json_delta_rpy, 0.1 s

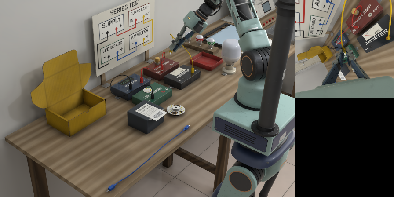R 579 -245 211, 41 47 -78, -30 -74 -60, 11. Base. Camera -503 1221 1090, 55 -64 -54, -76 -65 0

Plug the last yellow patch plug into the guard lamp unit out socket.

{"arm": {"position": {"x": 6.8, "y": -8.3, "z": 1.5}, "rotation": {"roll": -2.3, "pitch": -2.6, "yaw": -1.8}, "grip": 0.00}}
